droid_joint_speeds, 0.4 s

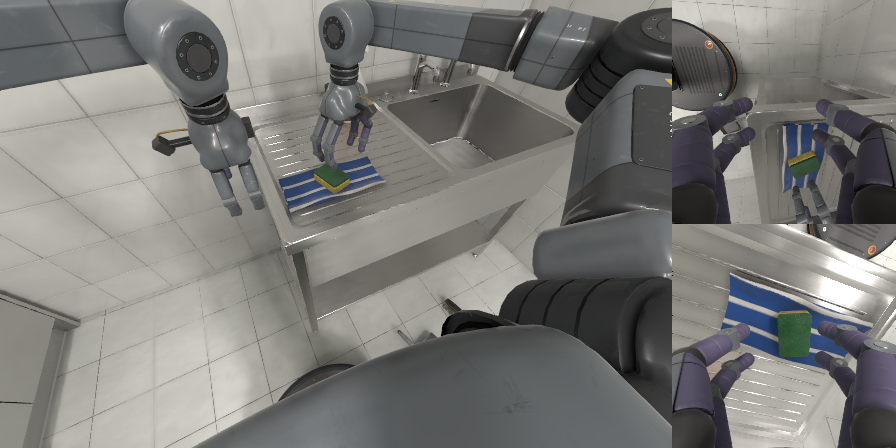R joints 116 57 -115 89 -76 88 100, 623 -277 1007, 0 0 -100, -33 94 0, 85, tips 22 -52 176, 22 52 176, -22 52 176, -22 -52 176. L joints 118 32 -106 101 -75 82 65, 544 -6 1047, 17 0 -99, 99 -2 17, 80, tips 22 50 176, 22 -49 176, -22 -49 176, -22 49 176. Torso joints 585. Camera 119 -31 1400, 57 -26 -78, -41 -91 0

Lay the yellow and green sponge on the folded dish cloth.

[0.22, 0.15, 0.00, 0.02, 0.03, 0.22, -0.12, 0.44, 0.000, 0.000, 0.000, 0.000, 0.000, 0.000, 0.000, 0.000, 0.000, 0.000, 0.000, 0.000, 0.00, 0.00, 0.00, 0.00, 0.00, 0.00, 0.00, 0.47, 0.000, 0.000, 0.000, 0.000, 0.000, 0.000, 0.000, 0.000, 0.000, 0.000, 0.000, 0.000, 0.000]
